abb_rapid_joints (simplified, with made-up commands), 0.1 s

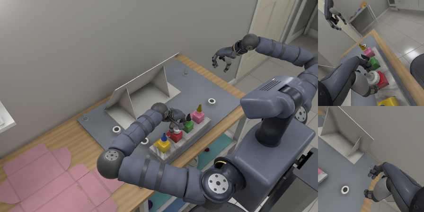R joints 128 80 -111 117 83 -70 34, 489 -351 1112, 0 0 -100, 100 10 1, 40, tips 14 19 124, 24 74 125, 6 74 125, -10 40 66, -21 39 59. L joints 98 39 -102 116 102 -44 -14, 424 20 988, 0 -1 -100, -8 100 -1, 46, tips 15 -16 124, 24 -77 126, 7 -77 126, -10 -41 62, -21 -39 56. Torso joints 698. Base. Camera -85 600 1985, 50 -45 -74, -67 -74 1
T_ROB_R: MoveAbsJ [127.6,79.8,-110.6,117.4,83.4,-70.0,33.6], v10, fine, tool0;
T_ROB_R: g_MoveTo 39.7;
T_ROB_R: Set_thumb [14.5,19.4,124.5];
T_ROB_R: Set_index [23.7,74.0,125.4];
T_ROB_R: Set_middle [6.1,74.2,125.0];
T_ROB_R: Set_ring [-10.0,40.1,66.3];
T_ROB_R: Set_little [-21.1,38.9,59.4];
T_ROB_L: MoveAbsJ [98.2,39.0,-102.5,115.5,101.5,-44.2,-14.3], v10, fine, tool0;
T_ROB_L: g_MoveTo 46.2;
T_ROB_L: Set_thumb [14.9,-15.9,124.1];
T_ROB_L: Set_index [23.7,-77.1,125.6];
T_ROB_L: Set_middle [6.8,-77.1,125.6];
T_ROB_L: Set_ring [-10.2,-40.9,61.6];
T_ROB_L: Set_little [-21.5,-39.0,56.1];
Set_torso [697.5];
Set_base [0.0,0.0,0.0];

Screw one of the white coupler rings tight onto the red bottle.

T_ROB_R: MoveAbsJ [127.6,79.8,-110.6,117.5,83.3,-70.0,33.8], v10, fine, tool0;
T_ROB_R: g_MoveTo 39.3;
T_ROB_R: Set_thumb [14.6,19.4,124.5];
T_ROB_R: Set_index [23.7,74.1,125.4];
T_ROB_R: Set_middle [6.1,74.3,124.9];
T_ROB_R: Set_little [-20.7,38.9,59.6];
T_ROB_L: MoveAbsJ [101.5,39.6,-106.0,122.1,82.1,-41.8,18.2], v300, fine, tool0;
T_ROB_L: g_MoveTo 46.8;
T_ROB_L: Set_thumb [14.6,-16.1,124.2];
T_ROB_L: Set_index [23.7,-77.3,125.6];
T_ROB_L: Set_middle [6.8,-77.2,125.6];
T_ROB_L: Set_ring [-10.3,-41.0,63.1];
T_ROB_L: Set_little [-21.4,-38.9,57.9];
